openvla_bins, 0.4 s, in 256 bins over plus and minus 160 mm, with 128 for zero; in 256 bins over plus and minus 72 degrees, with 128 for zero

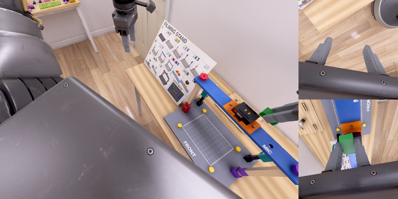R 319 39 318, -13 32 94, -83 47 -28, 25. L -78 -231 513, 0 51 86, -23 84 -50, 64. Base. Camera 635, 0 -51 -86

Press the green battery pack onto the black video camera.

108 112 138 129 131 132 0 128 128 128 128 128 128 149 128 128 128
